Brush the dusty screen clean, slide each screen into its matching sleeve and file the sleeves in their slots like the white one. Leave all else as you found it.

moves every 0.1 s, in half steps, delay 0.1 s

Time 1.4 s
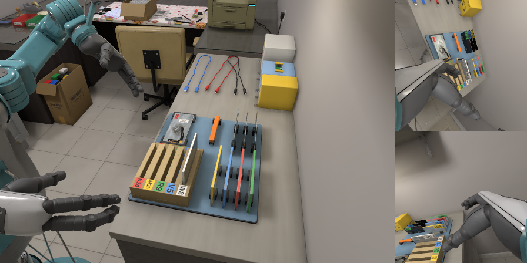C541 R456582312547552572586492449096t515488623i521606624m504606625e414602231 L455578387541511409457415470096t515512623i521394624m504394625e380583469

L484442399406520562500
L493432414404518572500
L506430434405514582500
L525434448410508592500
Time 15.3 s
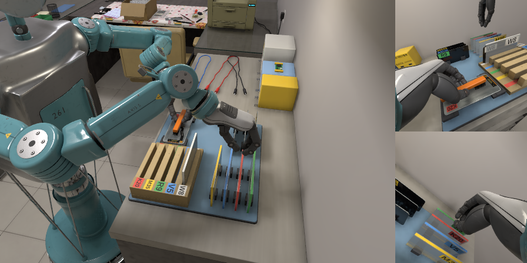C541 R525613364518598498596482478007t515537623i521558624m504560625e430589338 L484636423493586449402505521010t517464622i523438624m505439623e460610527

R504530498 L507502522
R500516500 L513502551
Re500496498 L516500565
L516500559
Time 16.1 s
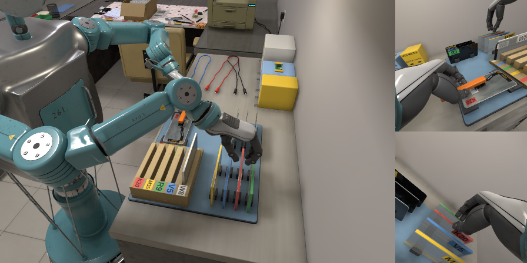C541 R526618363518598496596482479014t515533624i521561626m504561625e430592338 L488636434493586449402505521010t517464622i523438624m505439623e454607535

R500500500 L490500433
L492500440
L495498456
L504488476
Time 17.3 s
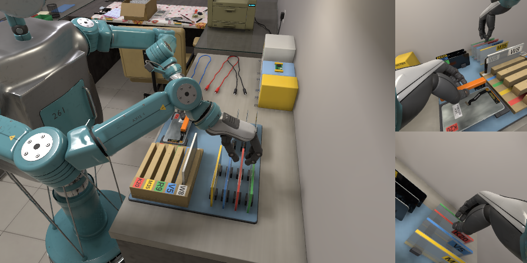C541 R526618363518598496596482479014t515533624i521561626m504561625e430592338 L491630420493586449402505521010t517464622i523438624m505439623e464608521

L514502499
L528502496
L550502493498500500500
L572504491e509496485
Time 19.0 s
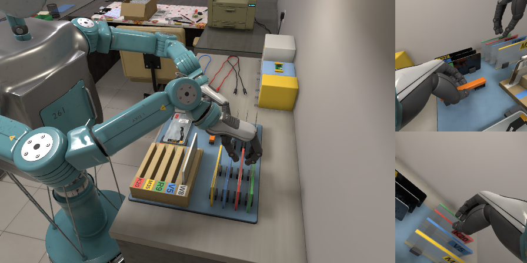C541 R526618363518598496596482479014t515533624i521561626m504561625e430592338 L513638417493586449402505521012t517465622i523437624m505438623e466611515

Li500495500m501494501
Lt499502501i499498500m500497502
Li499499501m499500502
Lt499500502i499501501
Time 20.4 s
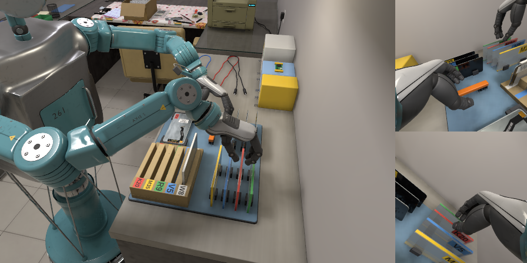C541 R526618363518598496596482479014t515533624i521561626m504561625e430592338 L511631421495587451402506521059t515490624i521416626m504415625e466607518

L438494500534500496500e518468473
L436496500536498496500
L436498498536498498500
L436500498534500498500
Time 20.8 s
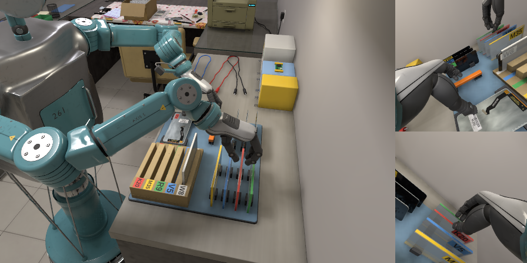C541 R526618363518598496596482479014t515533624i521561626m504561625e430592338 L499629423498596473402504521083t515502624i521404626m504404625e469601513

L440510498534500498500
L446520499530500496500
L466528498520500499500
L486530499
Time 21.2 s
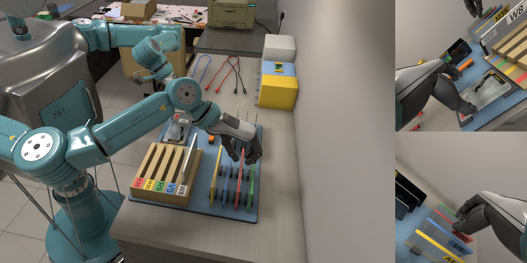C541 R526618363518598496596482479014t515533624i521561626m504561625e430592338 L487632424501600496402502522083t515503624i521404626m504404625e473598503

L498520500
hold
hold
L500502500
L500506500
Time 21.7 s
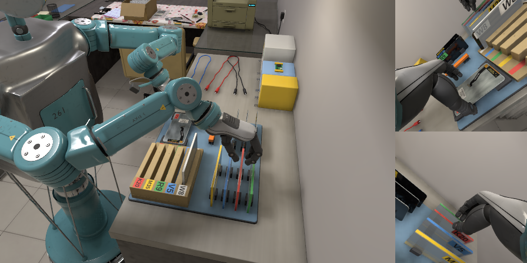C541 R526618363518598496596482479014t515533624i521561626m504561625e430592338 L485635424501600500402501522083t515503624i521404626m504404625e473600501

L500510500
L500510498
L502510498
L502510498
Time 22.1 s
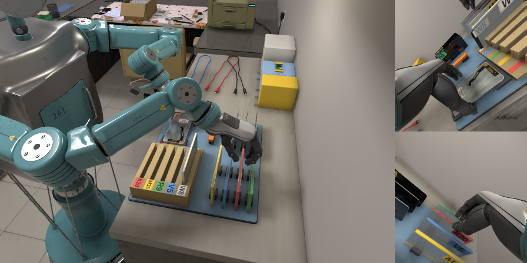C541 R526618363518598496596482479014t515533624i521561626m504561625e430592338 L485637424501600500402501522083t515503624i521404626m504404625e473601501

L500512500
L498512500
L500512500
L500508500
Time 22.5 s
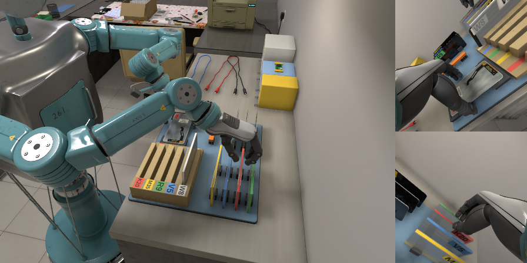C541 R526618363518598496596482479014t515533624i521561626m504561625e430592338 L485640423501600500402501522083t515503624i521404626m504404625e473602501

L500506500
L500504500
L500504500
hold
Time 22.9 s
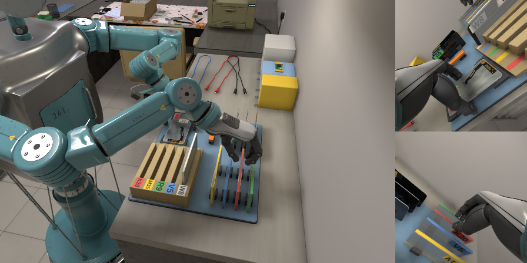C541 R526618363518598496596482479014t515533624i521561626m504561625e430592338 L485641423501600500402501522083t515503624i521404626m504404625e473603501

L500504500
L500506500m500499501
L500500500
hold
hold
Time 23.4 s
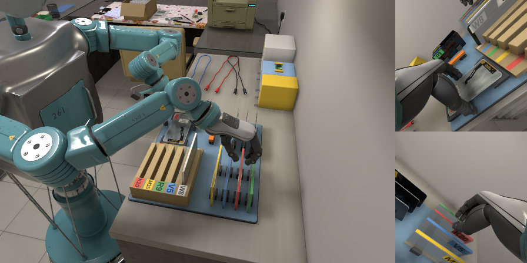C541 R526618363518598496596482479014t515533624i521561626m504561625e430592338 L485641423501600500402501522083t515503624i521404626m504405625e473603501

hold
hold
Lm500498500
hold
L500500500
L500498500
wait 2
R500502500 Lt500498500
R500510500 Lt500493500i500505500m500506500
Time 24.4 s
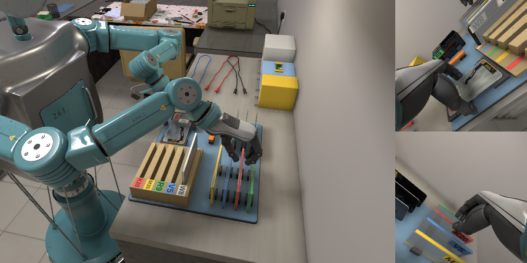C541 R526618363518598496596482479014t515533624i521561626m504561625e430592338 L485641423501600500402501522084t515503624i521404626m504403625e473603501

R502518500500500502500 Lt500487500i500511500m500511500
R502524500 Lt500487500i500511500m500512500
R500526500 Lt500495500i500510500m500511500
R500524500 Li499500500m500499500
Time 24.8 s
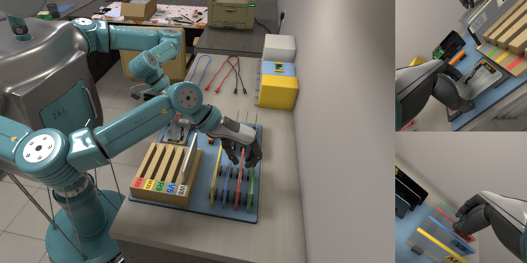C541 R527622363517598496596483479014t515533624i521561626m504561625e430594338 L485641423501600500402501522066t515493624i521413626m504413626e473603501

R500520500 Lt501493500i500501500m500498499
R500510500 Lt501487500i500503500m500499499
Li500506500m500502500
Lt500489500i500508500m500505500
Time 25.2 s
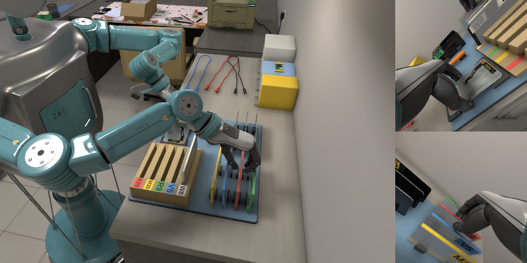C541 R527625363517598496596483479013t515533624i521561626m504561625e430596338 L485641423501600500402501522065t515492624i521412625m504411625e473603501

hold
Rt501508500i500496500m500495501
Rt504518494i500491497m500491496
Rt504518493i500491497m500491496
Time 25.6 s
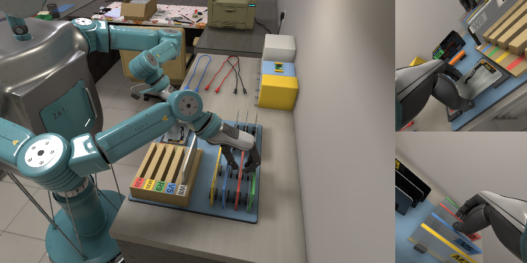C541 R527625363517598497596483479011t515534625i521560626m504560626e430596338 L485641423501600500402501522065t515492624i521412625m504412625e473603501

Rt503518492i500491496m501491495
R500500500t503518492i500491496
Rt502518492
hold
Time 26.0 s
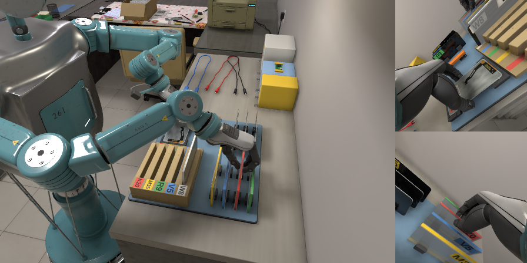C541 R527625363517598497596483479002t517540623i522557624m505557624e430596338 L485641423501600500402501522065t515492624i521412625m504412625e473603501

Rm500491495
hold
hold
hold
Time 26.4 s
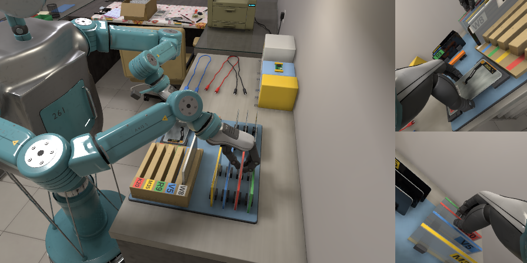C541 R527626363517598497596483479002t517540623i523557624m505557624e430596338 L485641423501600500402501522065t515492624i521412625m504412625e473603501

hold
hold
R500486500 L500486500
R500468500 L500468500
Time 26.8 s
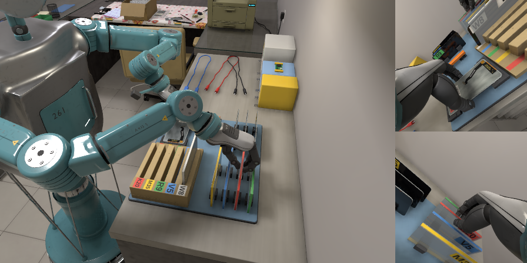C541 R527626363517598497596483479002t517540623i523557624m505557624e430596338 L485641423501600500402501522065t515492624i521412625m504412625e473603501

R500448500498500500500 L500450500
R500432500 L500436500e505460492
R498412500 L502414500e508426494
R494400502500498496500 L502396500500498502500e504398498
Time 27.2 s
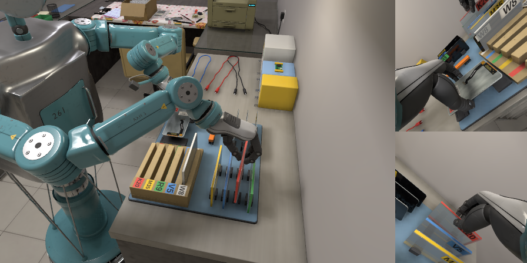C541 R527616363517598496596483479001t517540623i523557624m505556624e431590339 L485631423501600500402501522065t515492624i521412625m504412625e474598500

R478414507499496482500 L512392499499492510500e496392494
R463436510498494468500 L524396498499486520500e490400493
R453466511498492462500 L534408496498480526500e489422487
R453484513498492462500 L538420496496478528500
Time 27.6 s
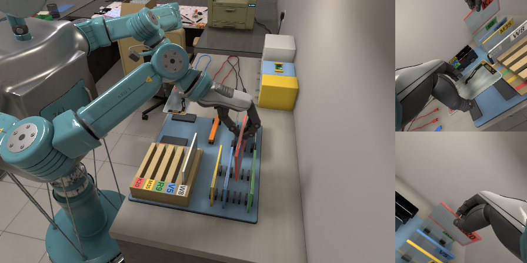C541 R522597365533594495593467483001t517540623i523557624m505556624e426586330 L488607423491600499401491514065t515492624i521412625m504412625e472573498

R453490515496492462500 L540426497496478530500e488442471
R453490517496490462500 L538432498498478528500e482436473
R453490515498490462500 L528444498497482520500e484448475
R453494513498490464500 L518466499497488514500e493476480
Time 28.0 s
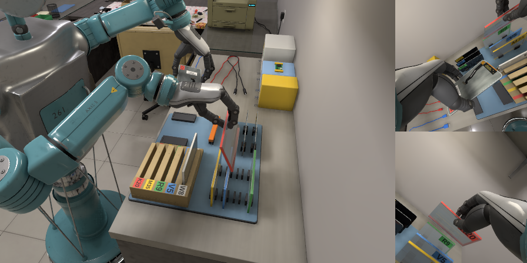C541 R514594368555583495582445489001t517541623i523557624m505556624e420592322 L494593422473596495404473501065t515492624i521412625m504412625e470563493

R455490515498492462500 L510482501e496486492
R455492515498492462500 L504496502e498494498
R455492515496492462500 Le500500500
R455494513496492462500
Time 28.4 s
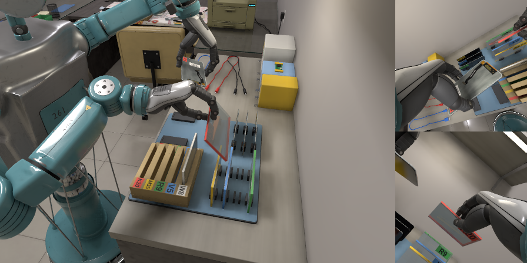C541 R504591371578562498562422496001t517541623i523557624m505556624e410603315 L497588422467594492406466496065t515492624i521412625m504412625e469560491

R457492513498490462500e465540484
R457492513498490462500e465540486
R457492513496492462500e467544492
R461494510496494464500e472544496
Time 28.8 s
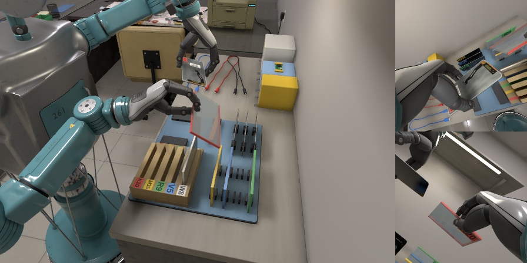C541 R496589374591541501541409501001t517541623i523557624m505556624e405610312 L497588422467594492406467496065t515492624i521412625m504412625e469560491

R470494508498494470500e478534499
R480496507499496480500
R490498503
hold
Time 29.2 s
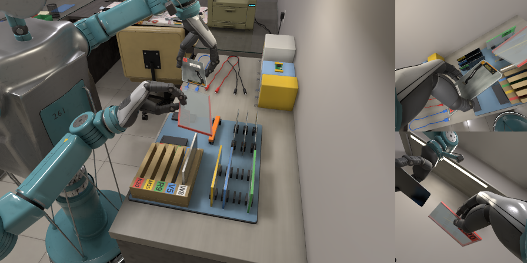C541 R489587376598521504521402505001t517541623i523557624m505556624e400617312 L497588422467594492406467496065t515492624i521412625m504412625e469560491

hold
hold
L501498490504502504500
L505496478508504505500
L504494472510506505500
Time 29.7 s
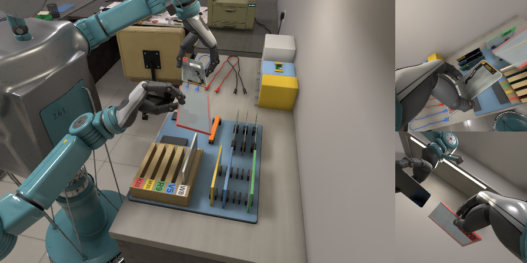C541 R489587377598521504520402505001t517541623i523557624m505556624e400617312 L497588421466594493406466496065t515492624i521412625m504412625e469560490

L504494476508506503500e493484458
L503496486504504502500e493486478
hold
hold
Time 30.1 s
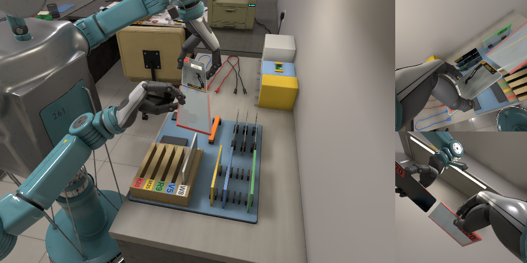C541 R489587376598521504520402505001t517541623i523557624m505556624e399617312 L497587417463593500407463498065t515492624i521412625m504412625e468557481

hold
L500500496
L499500492
L499500490
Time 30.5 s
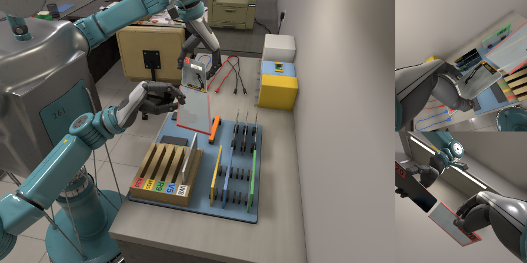C541 R489587376598521504521402505001t517541623i523557624m505556624e399617312 L497587416463593500407463498065t515492624i521412625m504412625e468557481

L499500490
L501500490
L501500490
L499500488
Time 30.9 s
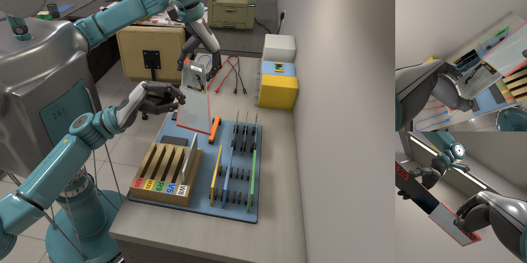C541 R489587376598521504521402505001t517541623i523557624m505556624e399617312 L498587414463593500407463498065t515492624i521412625m504412625e468557479

L499500486
hold
hold
L500500500
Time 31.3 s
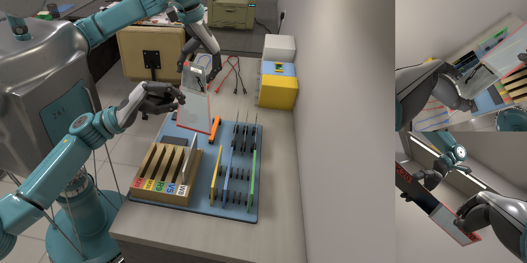C541 R489587376598521504520402505001t517541623i523557624m505556624e399617312 L497587412463593500407463498065t515492624i521412625m504412625e467557477

hold
L500500498
L501500486
L500500470
R500500500 L501502450
L502502438
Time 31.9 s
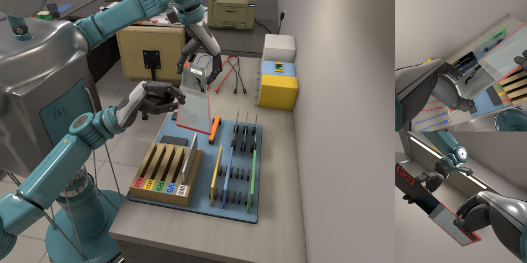C541 R489587376598521504521402505001t517541623i523557624m505556624e400617312 L497587408463593500407463498065t515492624i521412625m504412625e466557470

L502502444
L501500460
L501500480
L500500494
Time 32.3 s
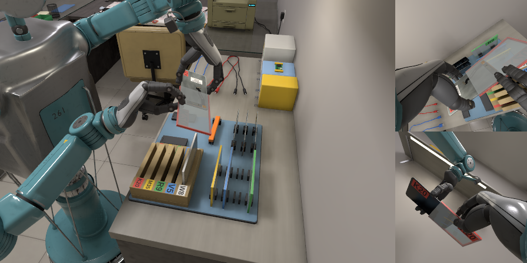C541 R489587376598521504521402505001t517541623i523557624m505556624e400617312 L498588398463593500407463498065t515492624i521412625m504412625e463557460

hold
hold
Lt498506500i500495500m500494500
Lt497507500i500494499
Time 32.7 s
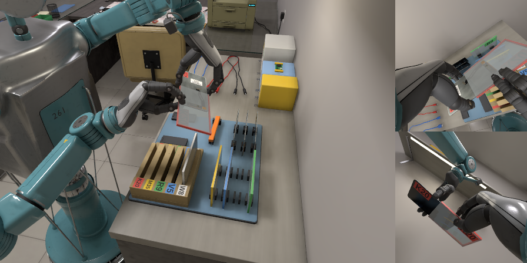C541 R489587377598521504520402505001t517541623i523557624m505556624e400617312 L498588397463593500407463498065t515492624i521412625m504412625e463557460

Lt497507500i499494499m500494500
Lt498506500m500495500
R500500500500500498500 Lt499505500i500500501m500497500
Lt500502500m500499500
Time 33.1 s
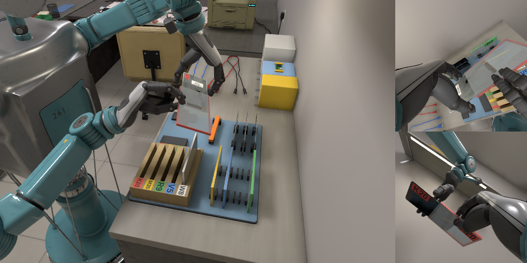C541 R489587376598521504521402505001t517540623i523557624m505556624e400617312 L498588397463593500407463498079t512500625i521406625m504405625e463557460

Li500500501
Li500498500
hold
hold
L499500514
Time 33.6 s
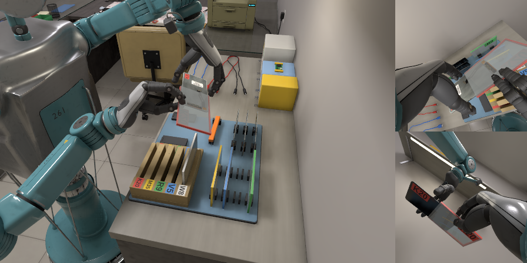C541 R489587376598520504520402505001t517540623i523557624m505556624e399618312 L498588397463593500407463498082t512502625i521405626m504404625e463557460

L500500530
L499500552
L498500568e519498575
L499500576e513494583
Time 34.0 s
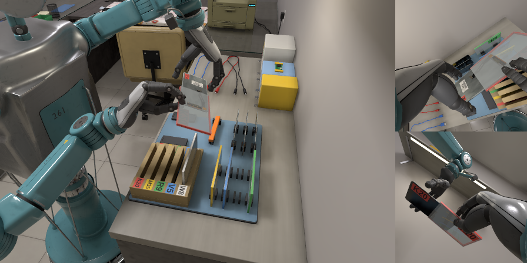C541 R489587376598520504520402505001t517540623i523557624m505556624e399618312 L498588407463593500407463498083t512502625i521405625m504404625e467557471

R500498500 L503502572e511502573
L519514549e511512541
L535526518e508518507
L531524486e503510480
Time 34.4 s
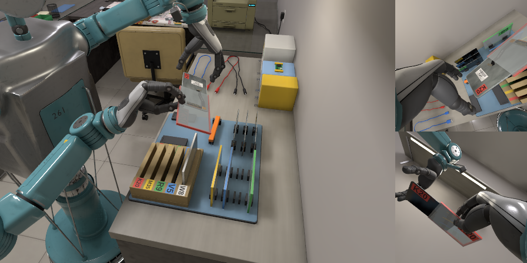C541 R489587377598520504520402505001t517540623i523557624m505556624e399618312 L500590417463593499407463498083t512502625i521405625m504404625e468558481

L520516467
L509506455
L503502450
L501502448500500500500
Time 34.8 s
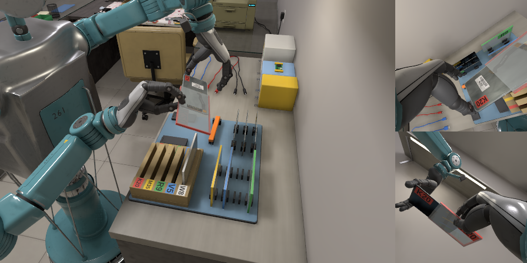C541 R489587376598520504520402505001t517540623i523557624m505556624e400618312 L504592410463593500407463498083t512502625i521405625m504404625e468560474

L501500448
L501500452
L499500458
L500500470
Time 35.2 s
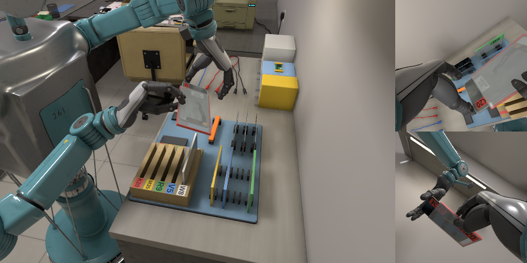C541 R489587376598520504520402505001t517540623i523557624m505556624e400618312 L504593400463593500407463498083t512502625i521405625m504404625e465560462

L501500480
hold
hold
Lt501500499
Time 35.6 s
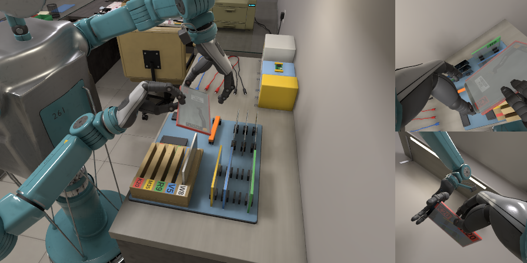C541 R489587376598520504520402505001t517541623i523557624m505556624e400618312 L504593396463593500407463498083t512502625i521405625m504404625e463561456

Lt501501499
L500500502t503499500i500502500m500503500
L499500514t503494501i500508500m500508500
R500500500500500502500 L502502530498500498500t503488501i500512500m500512500
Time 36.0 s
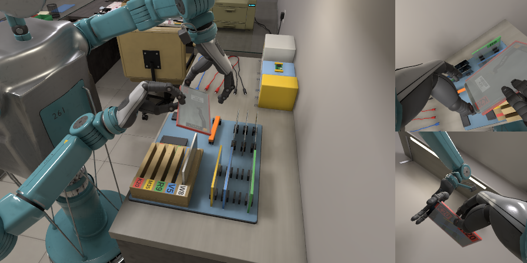C541 R489587376598520504520402505001t517541623i523557624m505556624e400618312 L504593397463593500407463498081t513501624i521406625m504405625e463561456

R500500502500500506500 L517508555492502497500t501488500i500511500m500512500
R500498502501502512500 L535514574482502495500t500490500i500511500m500512500e533510612
R500498502501506522500 L553522571474502494500t500491500i500512500m500512500e529524612
R498498502502508532500 L564526558467504492500t500490500i500512500m500512500
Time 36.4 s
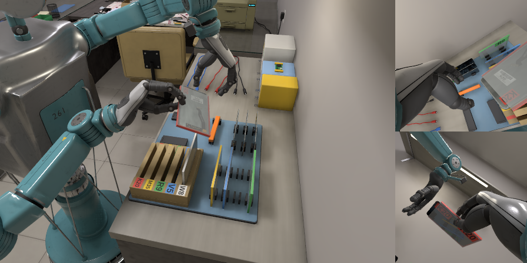C541 R489587377596529503529404503001t517541623i523557624m505556624e401615312 L511596410466594489406467503049t515487625i521423626m504423626e470563478

R498500500502510536500 L569528546463504490500t500491500i500512500m500512500
R498502500502510538500 L571530546463504488500t500490500i500512500m500512500
R498502502502510538500 L571530546463504488500t500489500i500506500m500506500
R498500504503508540500e535452516 L569532546463504488500t500497499m500501499
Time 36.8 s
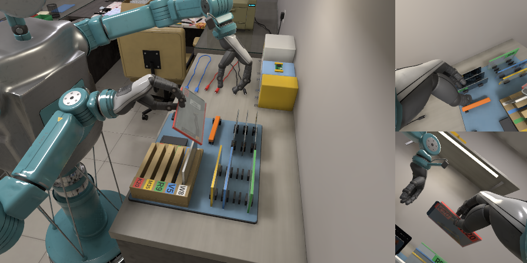C541 R489588376586551498550414499001t517541623i523557624m505556624e406609312 L524601417472591469404474513025t515476625i521436626m504436626e473571491

R496502502503508540500 L569532546463504490500t501494499i500506499m500504499
R494504502502508538500 L571532546463504490500t500498500i500502500m500502500
R490506503502508538500 L571534544463504488500t500496500
R486506503505508540500 L569538540465502488500i500501500m500501500
